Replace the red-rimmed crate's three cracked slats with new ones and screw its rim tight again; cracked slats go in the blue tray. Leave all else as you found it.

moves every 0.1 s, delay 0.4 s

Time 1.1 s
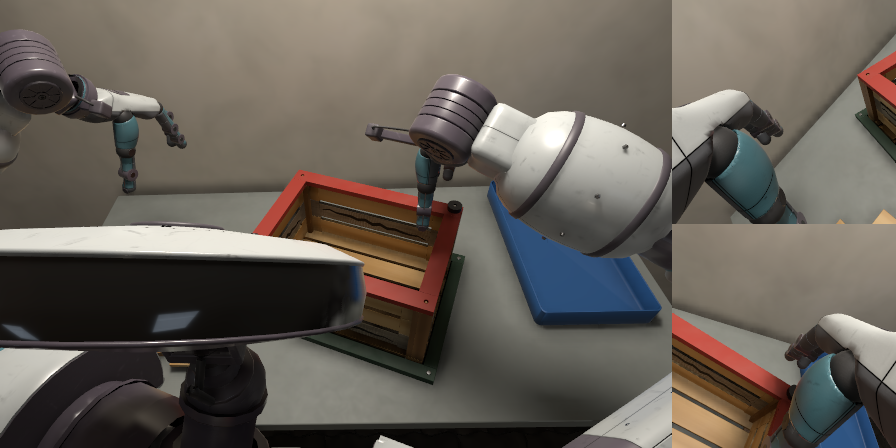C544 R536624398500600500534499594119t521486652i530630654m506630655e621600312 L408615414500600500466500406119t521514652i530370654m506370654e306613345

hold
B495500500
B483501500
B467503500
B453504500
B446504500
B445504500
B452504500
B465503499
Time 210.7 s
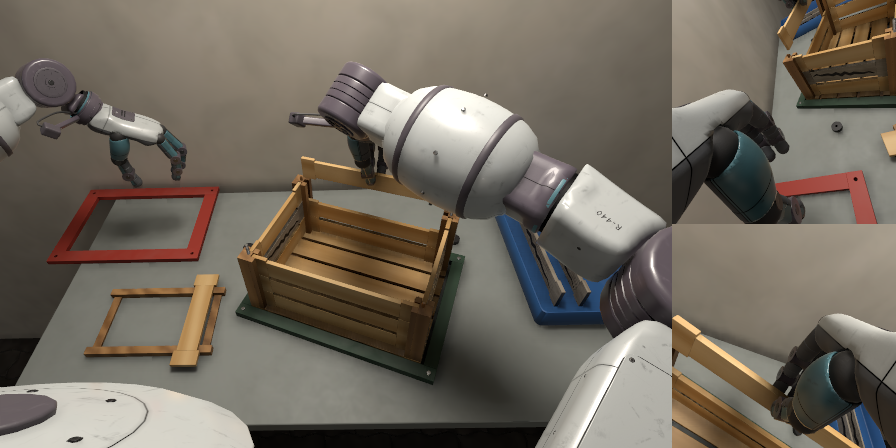C544 R510630421510599500530497595002t522545653i530568654m506567655e580587315 L395638433500600500406500465060t521482653i529402655m505402655e306596336

R501501503500502500500
R501501502m500492495
R498503500
R496505498
R497505498500499501500
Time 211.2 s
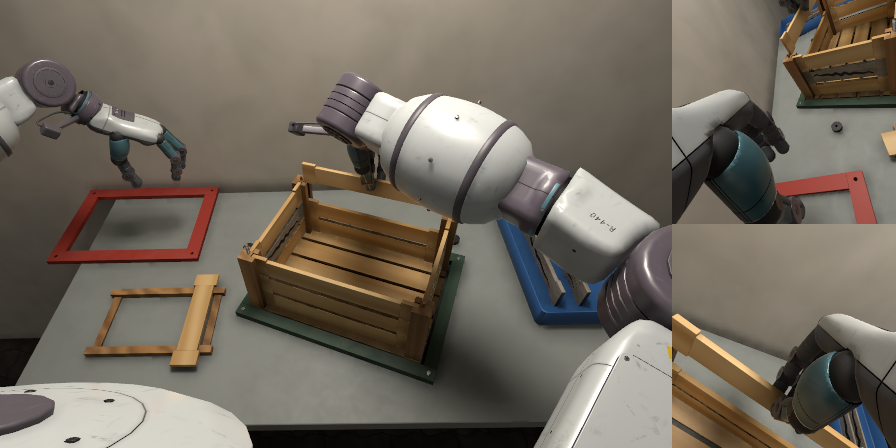C544 R511633422511599500531497595002t522545653i530568654m506567655e580587315 L395638433500600500406500465060t521482653i529402655m505402655e306596336

R499504499
R501503501500499501500
R502502502501499501500
R502501502501498501500
R501500502
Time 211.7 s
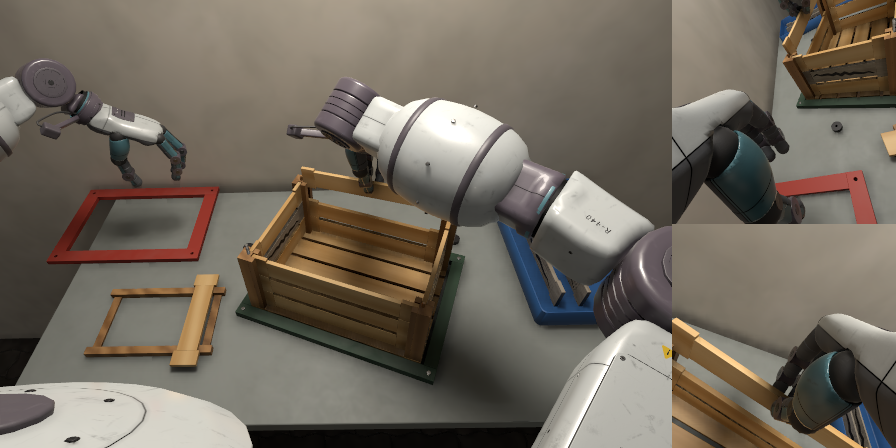C544 R510635421510599500531497595002t522545653i530568654m505567654e580589316 L394638433500600500406500465060t521482653i529402655m505402655e306596336

R501501501
R500502499500500501500
R500503498500501501500
R501503498500501501500
R501502499500501501500
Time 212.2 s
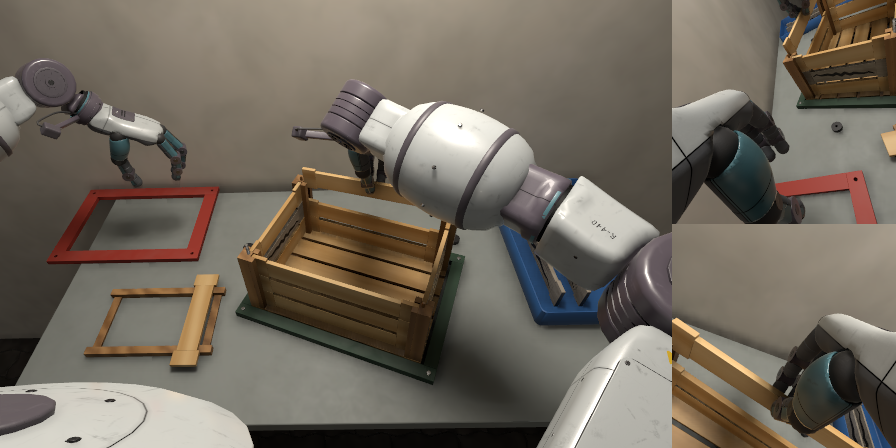C544 R510635422509600501529496596002t522545653i530568654m505567654e581590315 L395637433500600500406500465060t521482653i529402655m505402655e306596336

hold
hold
R499495500
R499490500
R500484500e499490498 Le500500500
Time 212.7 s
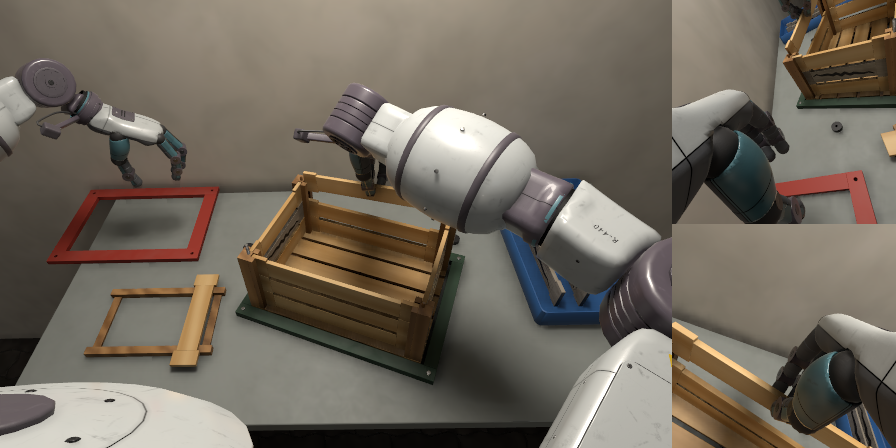C544 R511637422507600501530497595002t522545653i530568654m505567654e582591314 L395638433500600500406500465060t521482653i529402655m505402655e306596336

R500481499e499489498
R500479500e500489497
R500480500e499490498
R500483500500500501500
R500491500500500503500
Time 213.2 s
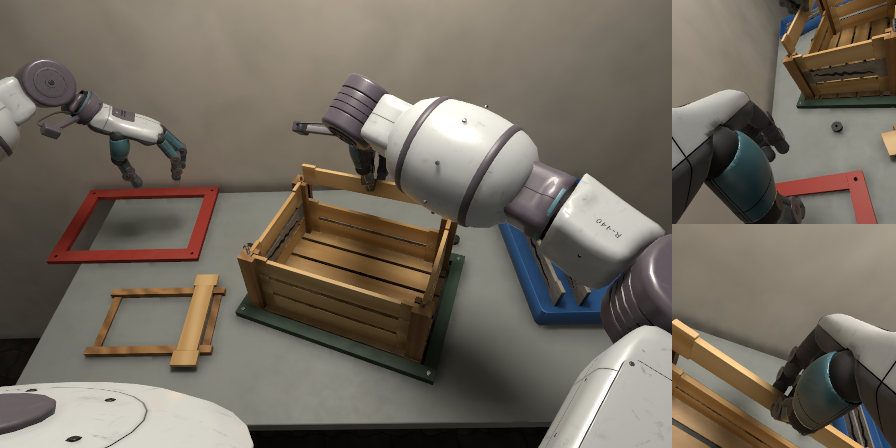C544 R510632422507600501531497595002t522545653i530568654m505567654e581589314 L395638433500600500406500465060t521482653i529402655m505402655e306596336

R501498501500500505500
R502503500500500506500
R502504500500500505500
R501501500
hold
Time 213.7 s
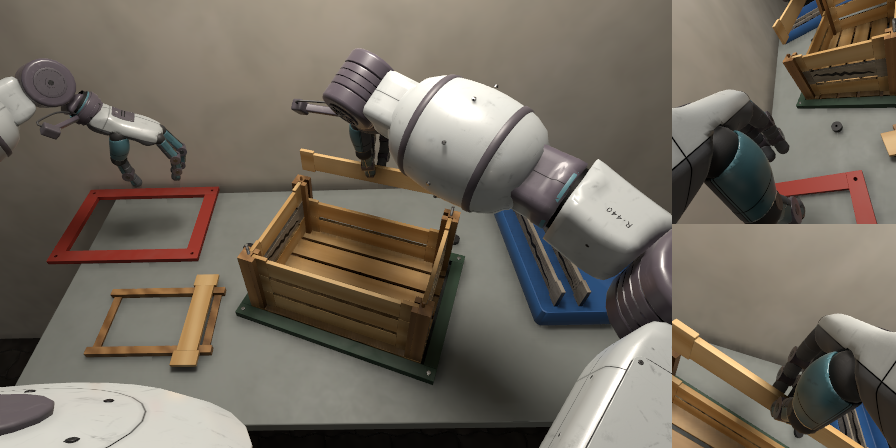C544 R510624422505600501531497595002t522545653i530568654m505567654e581585314 L394638433500600500406500465060t521482653i529402655m505402655e306596336

hold
hold
R500506500499499498500
R500511500499499497500
R499514500499499496500
